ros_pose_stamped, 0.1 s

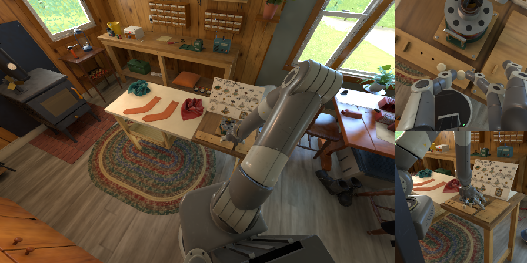R 496 -239 65, 39 -8 -92, -22 -98 0, 15, tips 0 -21 175, 30 100 174, 0 18 177, -30 98 175. Base. Camera 12 136 894, 59 -16 -79, -26 -97 0
pose: {position: {x: 0.4964, y: -0.2395, z: 0.0649}, orientation: {x: 0.973, y: -0.109, z: 0.200, w: 0.020}}
gripper: {position: 0.0154}
thumb: {thumb_x: 0.0000, thumb_y: -0.0206, thumb_z: 0.1748}
index: {index_x: 0.0303, index_y: 0.0997, index_z: 0.1741}
middle: {middle_x: 0.0000, middle_y: 0.0181, middle_z: 0.1770}
ring: {ring_x: -0.0303, ring_y: 0.0976, ring_z: 0.1750}
base: {forward: 0.0000, left: 0.0000, turn_left: 0.000}

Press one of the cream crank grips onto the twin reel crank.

pose: {position: {x: 0.5323, y: -0.2408, z: 0.0978}, orientation: {x: 0.975, y: -0.097, z: 0.200, w: 0.017}}
gripper: {position: 0.0005}
thumb: {thumb_x: 0.0000, thumb_y: -0.0027, thumb_z: 0.1678}
index: {index_x: 0.0303, index_y: 0.0947, index_z: 0.1761}
middle: {middle_x: 0.0000, middle_y: -0.0091, middle_z: 0.1644}
ring: {ring_x: -0.0303, ring_y: 0.0941, ring_z: 0.1758}
